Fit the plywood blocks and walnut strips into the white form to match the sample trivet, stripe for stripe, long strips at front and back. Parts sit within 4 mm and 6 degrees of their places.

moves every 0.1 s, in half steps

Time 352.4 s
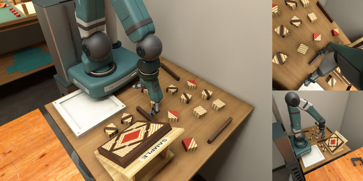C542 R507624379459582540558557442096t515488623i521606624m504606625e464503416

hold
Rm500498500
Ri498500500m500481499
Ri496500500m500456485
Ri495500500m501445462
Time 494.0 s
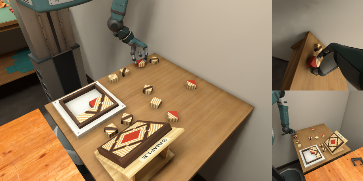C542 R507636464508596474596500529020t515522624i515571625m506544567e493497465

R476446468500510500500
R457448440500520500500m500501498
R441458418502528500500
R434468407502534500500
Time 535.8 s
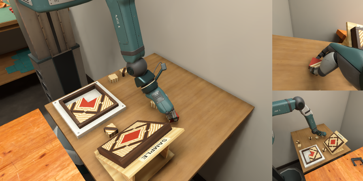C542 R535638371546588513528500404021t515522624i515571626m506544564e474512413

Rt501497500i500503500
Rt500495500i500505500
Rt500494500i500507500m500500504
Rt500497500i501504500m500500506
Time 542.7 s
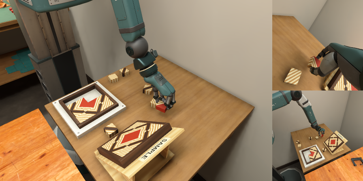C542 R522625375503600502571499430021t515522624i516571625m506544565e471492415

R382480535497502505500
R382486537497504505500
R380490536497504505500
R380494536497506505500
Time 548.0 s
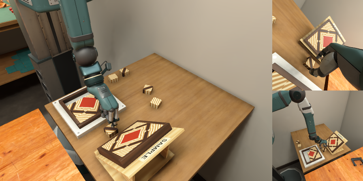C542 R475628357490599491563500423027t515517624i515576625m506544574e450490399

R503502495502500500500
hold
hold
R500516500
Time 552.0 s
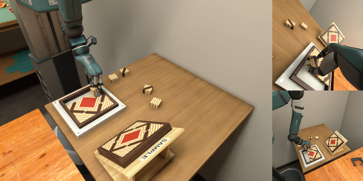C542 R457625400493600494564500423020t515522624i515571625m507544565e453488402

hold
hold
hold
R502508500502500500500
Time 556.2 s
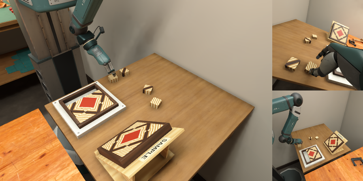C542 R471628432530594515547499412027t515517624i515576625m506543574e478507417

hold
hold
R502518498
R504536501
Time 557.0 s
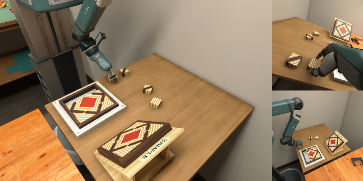C542 R472636432531594517547500412027t515517624i515576625m506543574e479515418

R500506500
hold
hold
Rt500505500i500495500
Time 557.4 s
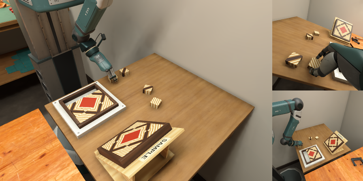C542 R472637432531594517547500412027t515518624i515576625m506543574e479516418

hold
Rt500505500i500495500
Rt500505500i500495500
Rt500503499i500496499
Rt501506499i501493499m500500497
Rt500506499
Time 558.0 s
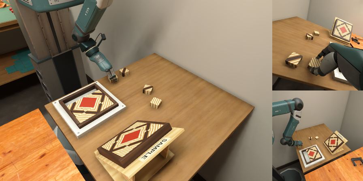C542 R472637432531594517547500412020t515522624i515571625m507543573e479516418

Rt501508499i501493499m500500497
Rt500508499m500500497
Rm500500497
hold
R500500500500498500500m500500497
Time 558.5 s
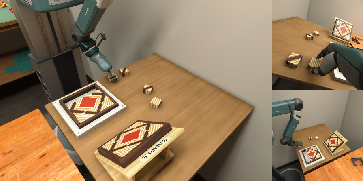C542 R472637432531594517547500412020t515522625i515571626m507543569e479516418

R502500500494488507500
R504500501490478516500
R506500501488472520500t501507499m500501498
R506500501486470518500
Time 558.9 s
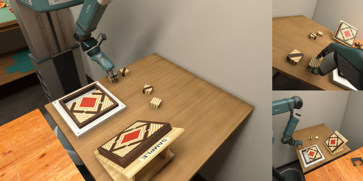C542 R472637432520597514559500419020t515522625i515571626m507543566e479512419

R504500501486470518500
R504500503487470516500
R504500503485470515500
R504500503485468513500
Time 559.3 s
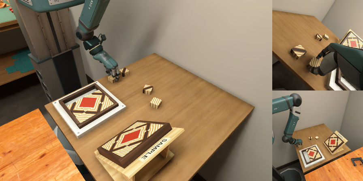C542 R472637433506600507575500434020t516522625i515571626m507544565e480508421

R504500503485470513500
R503500505483470511500
R503500505483468511500
R501502504481468510500
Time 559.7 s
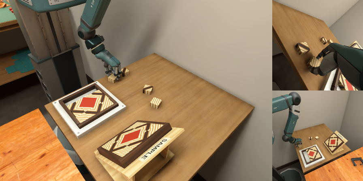C542 R473637433498600497587500450020t516522625i515571626m507544565e482506423

R501502504482470509500
R501500504480470506500
R501500504480470506500
R499498504480472506500
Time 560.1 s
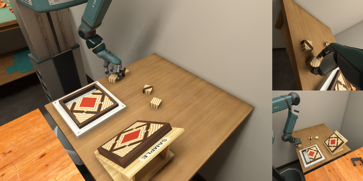C542 R473637433495598482596500471020t516522625i515571626m507544565e483507426

R498480502489484504500t499507499
R495460495498498502500
R477450471504520499500
R458450444511540498500
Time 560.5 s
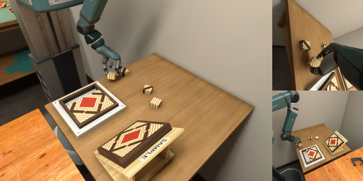C542 R472632432494597475598501479020t515522625i515571626m507544565e481501424

R444462423515554497500
R438474414515560497500
R439486418513558497500
R444494425511552496500
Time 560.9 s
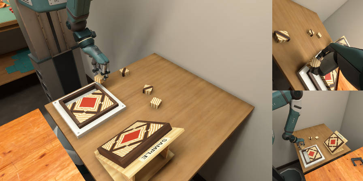C542 R459624415489599490579503439020t515522625i515571626m507544565e463490408

R455502440509540498500
R466506458506528499500
R481504476
R492500490500504500500
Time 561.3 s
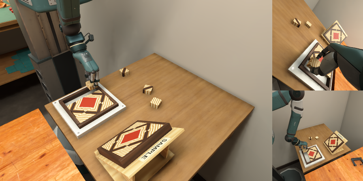C542 R452625407489599498564505424020t515522625i515571626m507544565e453488401

hold
hold
R500508500504500503500
R502514500509500504500
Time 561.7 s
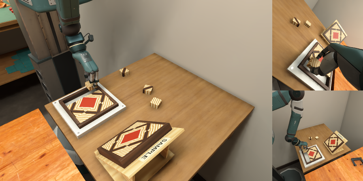C542 R452626406488599499564506423020t515522625i515571626m507544565e453488401

R502516500
R502516498
R502512498
R504506499498500498500
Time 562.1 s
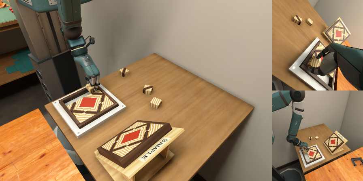C542 R452629406487599502564510424020t515522625i515571626m507544565e453490401

R504504501495500495500
R501506504493500494500
R497510505491500494500
R497510505491500494500t501505499i500495499
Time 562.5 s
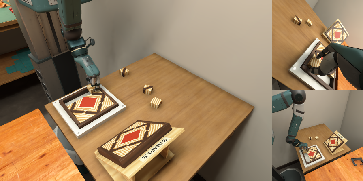C542 R453630407490599497564504423020t515522625i515571626m507544565e454495400

R497506504t500502500i500498500
Rt500499500i500501500
Rt500497500i501503500
Rt500496500i500504500
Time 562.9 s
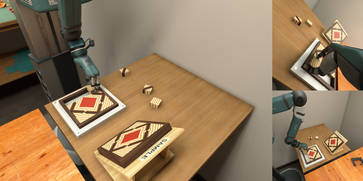C542 R453631407492600495564501423023t515520625i515572626m507544565e455497399

hold
Rm500499503
Rt501500500m500500506
Rm500499507
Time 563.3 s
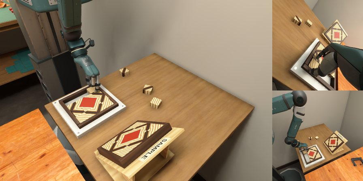C542 R453631407492600495564501423027t514517625i515575626m507544566e455497399

Rm500500506
hold
hold
R508484502500496500500
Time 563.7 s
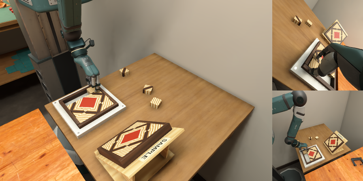C542 R453631407492600495564501423026t515518625i515575626m507543573e455497399

R522470503500492500500t500499500i500501500
R550468504500484500500m500500501
R580478506500474500500
R603486507498468502500
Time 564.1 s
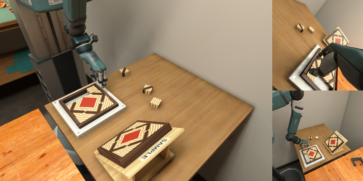C542 R462625408492599493572501431027t515517625i515576626m507543574e460489406

R613492509498468500500
R614496509498470500500
R616500510498472500500
R616504510498474500500
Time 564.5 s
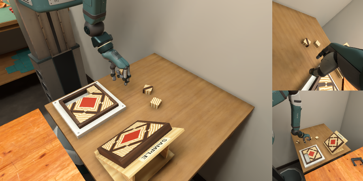C542 R486625409493599490586501449028t515517625i515576626m507543574e471484419

R616508512500476500500
R604510511500480500500
R590512508498484500500
R568512506498488498500
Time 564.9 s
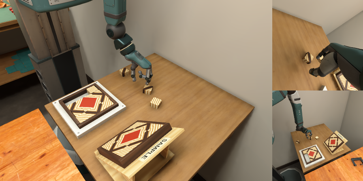C542 R508627410494599488592501462028t515517625i515576626m507543574e477486427

R548512506500492498500
R524508505
hold
R502500500
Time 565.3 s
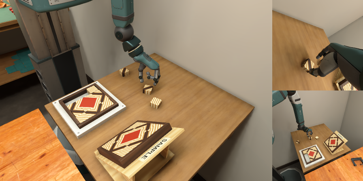C542 R514628411495599488594500465028t515517625i515576626m507543574e480488429

hold
R500502500
R500518500500500500500
R500534500
